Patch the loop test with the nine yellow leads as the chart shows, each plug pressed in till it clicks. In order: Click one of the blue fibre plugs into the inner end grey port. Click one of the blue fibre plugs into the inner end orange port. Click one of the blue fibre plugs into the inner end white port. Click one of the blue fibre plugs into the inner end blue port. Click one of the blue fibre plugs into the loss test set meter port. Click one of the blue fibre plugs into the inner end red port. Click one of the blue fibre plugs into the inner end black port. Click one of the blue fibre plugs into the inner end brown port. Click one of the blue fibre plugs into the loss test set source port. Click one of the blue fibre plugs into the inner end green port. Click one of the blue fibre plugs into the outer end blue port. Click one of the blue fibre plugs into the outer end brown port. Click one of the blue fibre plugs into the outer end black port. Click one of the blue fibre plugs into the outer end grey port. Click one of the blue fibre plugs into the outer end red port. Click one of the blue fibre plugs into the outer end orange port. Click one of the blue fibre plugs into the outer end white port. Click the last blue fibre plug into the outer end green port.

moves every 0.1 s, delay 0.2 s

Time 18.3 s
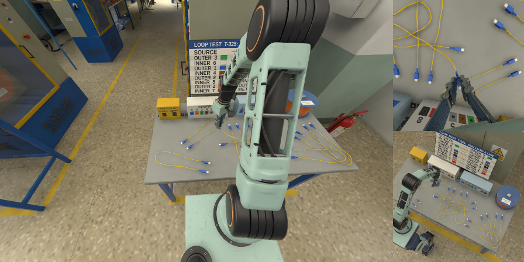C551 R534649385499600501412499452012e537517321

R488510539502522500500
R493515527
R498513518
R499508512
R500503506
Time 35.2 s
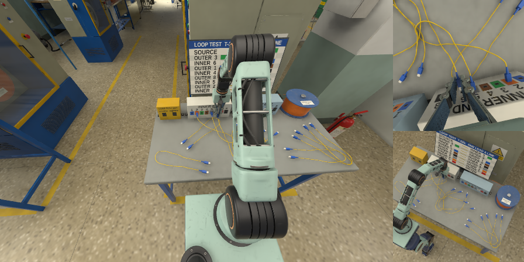C552 R537654410500600501400500492012e533534338

hold
hold
R500500501
R499501503
R499501505
R499501506
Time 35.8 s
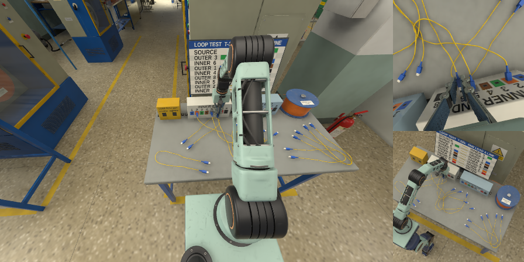C551 R537655411500600502400500492012e533535338

R500500507501500500500
R500500507
R500500508
R499500509
R499501510
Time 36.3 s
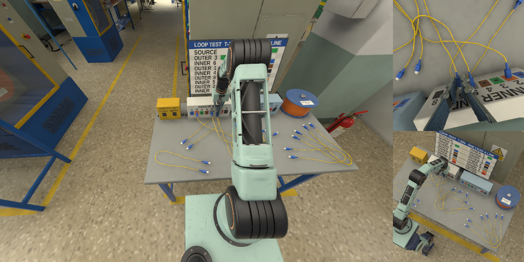C551 R537655414500600501400500492012e533537340

R499501511
hold
R500501505
R500501502
R500501501
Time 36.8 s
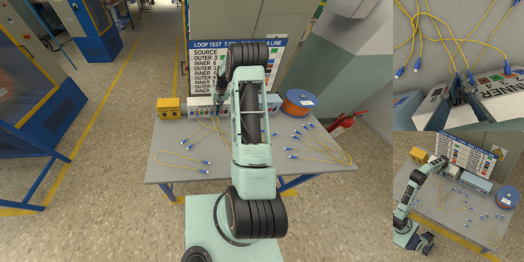C551 R537655416500600501400500493012e533539341

R500500500
hold
R500500500
hold
hold
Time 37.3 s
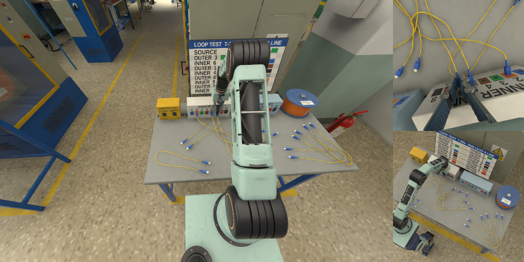C551 R537655415500600502400500492012e533538340

R500500500500500500510
R500500500500500500509
hold
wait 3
R510489493500503500506
R524480485500508500500
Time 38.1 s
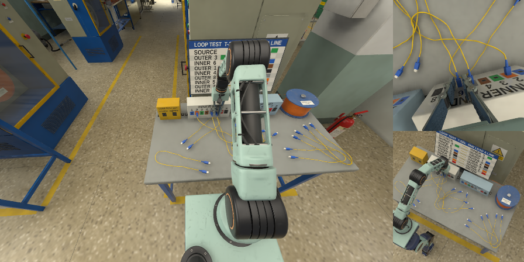C551 R537655415500600502400500492021e533538340

R543484480499519500500
R555495480498529501500
R553501483498531501500
R548500485499528500500
R537500487499520500500
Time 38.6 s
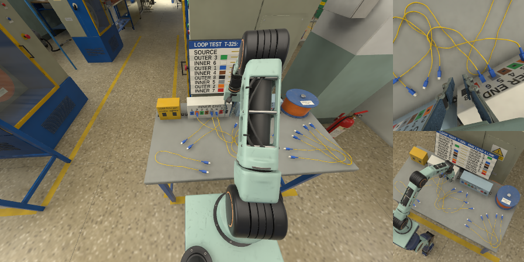C552 R559649406500600501405500531027e540531335

R526500491499513500500
R515501495499507500500
hold
hold
hold
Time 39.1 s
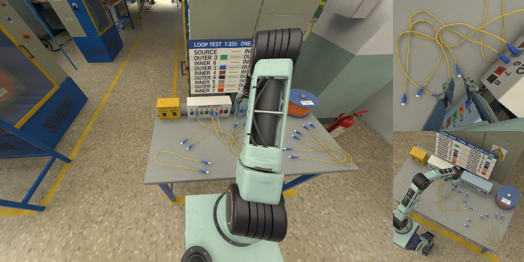C551 R571650402499600500414500551027e544531335

hold
R498515497
R496531494501501500500
R496537493
R498532496
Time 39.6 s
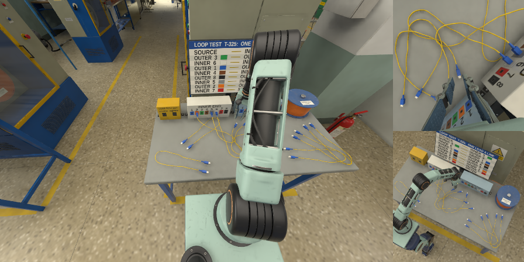C551 R570654401500600500414500551027e544532335

R498525497
R499517499500500500473
R500508500
hold
hold
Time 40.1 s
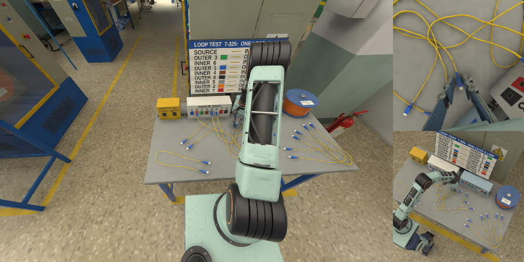C551 R569668399500600500414500552015e545538340

hold
hold
hold
hold
R499485500
R497470500500499500500
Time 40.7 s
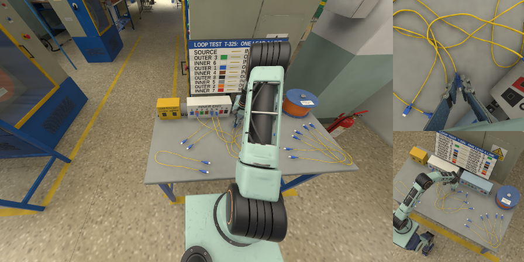C551 R569668399500600500414500552012e545538340

R486459501500495500500
R472461501500491500500
R456473502500488499500
R444488502500486499500
R439497503499485500500
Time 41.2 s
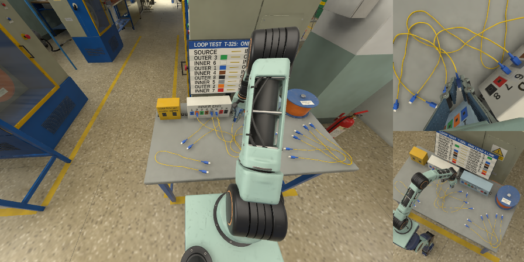C551 R563653400500600501411499545012e541529333

R439499504500485500500
R439500503500484500500
R439500502501485500500
R438501503501485501500
R439501503500486501500
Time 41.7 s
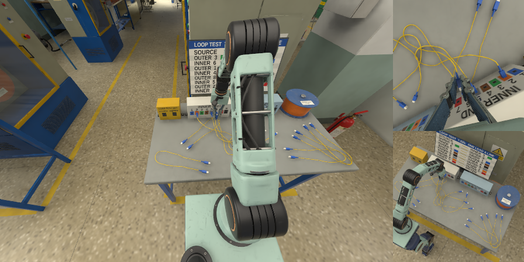C551 R531649401501600501402501519012e527526331

R444501503500488500500
R449502503501490500500
R464510506
R481517510
R493516512500500501500
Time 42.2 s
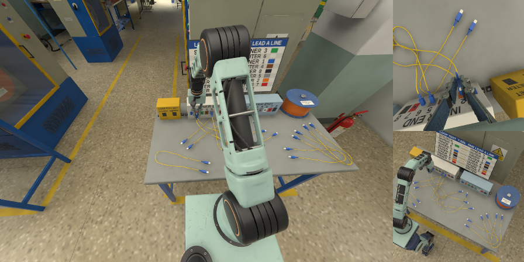C551 R500650403501600502400501494012e515530332

R498509511
hold
R500500502
hold
hold
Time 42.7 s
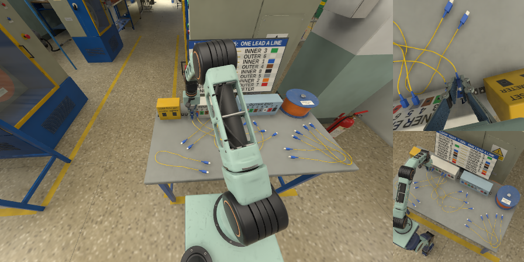C552 R495656408500600502400500493012e512537336

hold
R500500501
R501501503
R501501505
R500501506
R500500506
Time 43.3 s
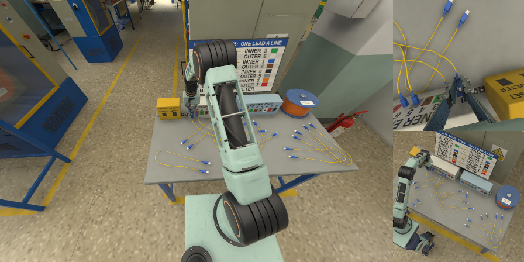C551 R495656409500600502400500493012e512537337

R500500505
R500500506
R500500507
R500500508
R500501509
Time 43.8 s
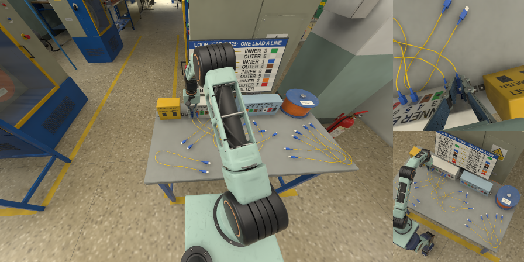C551 R495656411500600502400500493012e512539338

R500501510
R500501512
R500501512
R500501507
R500501504
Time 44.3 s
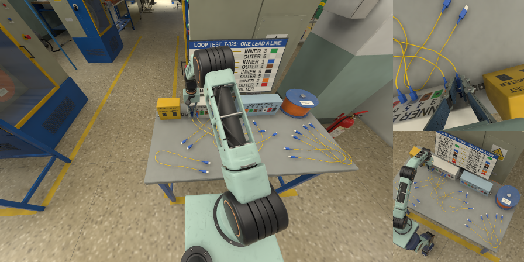C551 R494656413500600501400500493012e512541340

R501501502
R501501501
hold
hold
R501501501500500500510
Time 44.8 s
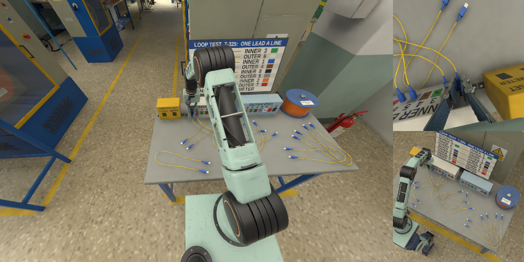C551 R494656413500600502400500493012e512540339

R501501501500500500509
hold
R500500500
hold
hold
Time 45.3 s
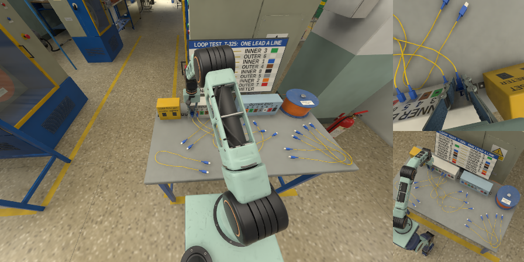C551 R495656413500600502400500493021e512541339

R499489491500498500506
R497479481500493500500
R493481473500478500500
R491492469500463500500
R491499470499457499500
R492499472499456499500
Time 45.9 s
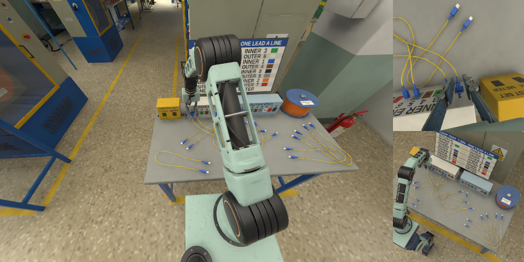C551 R493650406499600502403500477027e513532334

R491500472499454499500
R492500474499455500500
R492500474499455500500e507491493
R493500474500455499500
R491500473500455499500
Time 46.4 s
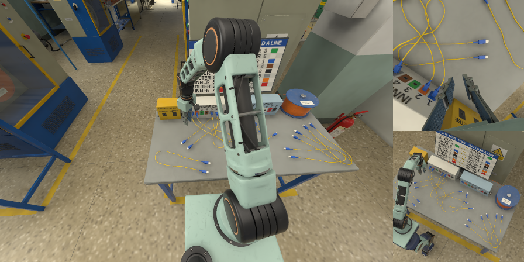C551 R489650390499600501452500413027e519525329

R491500473499455500500
R492500472499455500500
R492500472500456500500
R492499475500465500500
R493500479500473499500
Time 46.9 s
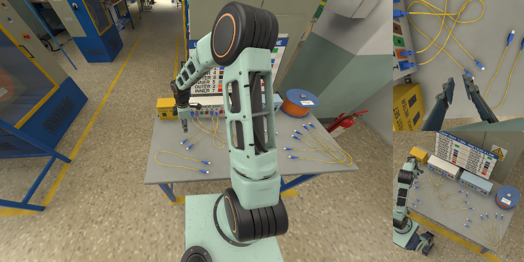C552 R484650375500600500534500406027e523520324

R496500489500485500500
hold
R501500500499500500500
hold
hold
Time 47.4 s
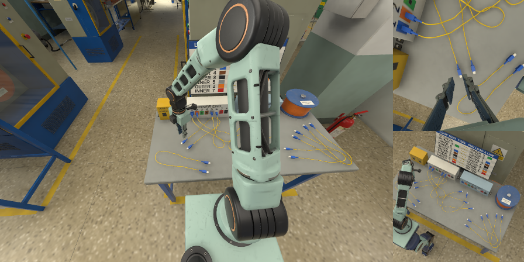C551 R482650367500600501569501428027e525518322

R503516500500499500500
R505532501
R505537501500499500500
R503532501
R502525500
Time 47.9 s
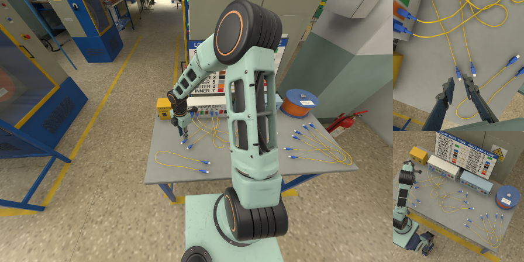C552 R483658367500600500570500429027e523523328

R501516500500499500473
R501508500
hold
hold
hold
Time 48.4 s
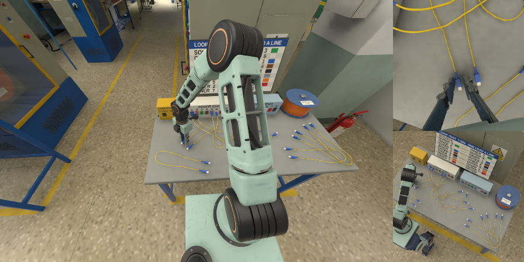C552 R484668367500600500571500430020e521528332

hold
hold
hold
R499485500500501500500
R499470502500505500500
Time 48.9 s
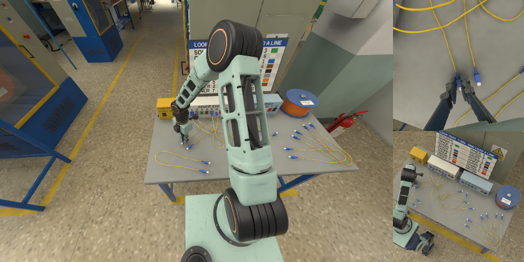C551 R484668367500600500571500430012e521528332

R497463506500522500500
R494467511499540500500
R490476517499548500500
R488485522499549501500
R486492525500550501500
